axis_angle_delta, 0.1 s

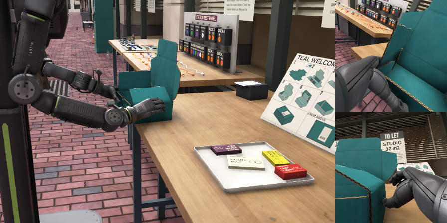R 423 -136 865, 61 71 -37, 72 -28 64, 44, tips 11 14 104, 18 70 105, 3 71 105, -11 71 102, -23 73 92. L 344 83 847, 67 -55 -50, -59 -80 8, 81, tips 13 19 98, 18 -99 98, 3 -99 100, -11 -99 97, -24 -96 80. Base. Camera 156 -1387 1236, 24 93 -29, 97 -25 1

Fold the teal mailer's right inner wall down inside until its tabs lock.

right position: 0.5 0.1 -0.2; rotation: 0.59 0.73 0.34 7.5; gripper: 6.4; thumb: 1.4 -2.0 -0.1; index: 0.0 0.4 0.0; middle: 0.0 0.4 0.0; ring: 0.0 0.4 0.0; little: 0.1 0.1 0.0
left position: 0.0 -0.4 -0.1; rotation: -0.13 -0.02 -0.99 1.0; thumb: -0.1 0.0 0.0; index: 0.2 1.6 0.5; middle: 0.0 0.0 0.0; ring: 0.0 0.0 0.0; little: 0.0 0.0 0.1
base: 0.0 0.0 0.0
